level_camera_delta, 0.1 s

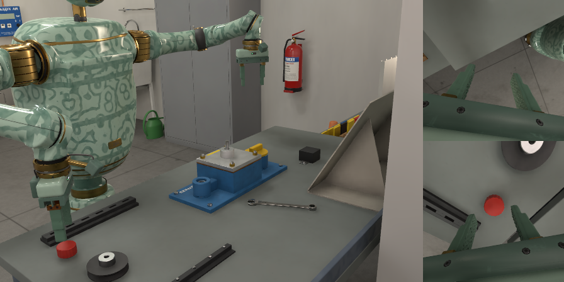R -324 424 769, 0 100 1, 16 1 -99, 57. L 140 279 1542, 0 100 0, -99 0 -15, 60. Base. Camera 491, -1 31 95, 100 4 0

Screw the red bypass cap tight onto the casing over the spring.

R501507500500500500500 L500500500 B500500500
